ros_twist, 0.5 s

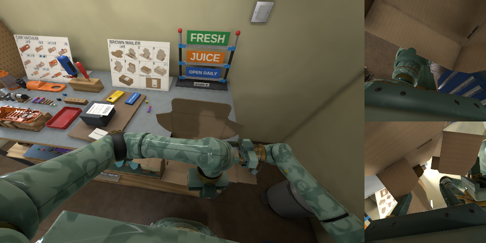R 410 -108 869, -1 99 -13, -96 3 28, 70. L 253 -45 846, -23 1 -97, 18 -98 -5, 0. Base. Head 8 50. Camera 155 11 1336, 64 9 -77, 14 -99 0

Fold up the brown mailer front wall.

right_twist: {linear: {x: 0.000, y: 0.000, z: 0.000}, angular: {x: 0.00, y: 0.00, z: 0.00}}
right_gripper: {position: 0.070}
left_twist: {linear: {x: 0.002, y: -0.024, z: -0.092}, angular: {x: 0.00, y: 0.01, z: 0.00}}
left_gripper: {position: 0.000}
cmd_vel: {linear: {x: 0.000, y: 0.000}, angular: {z: 0.000}}
head: {pan: 0.00, tilt: 0.00}
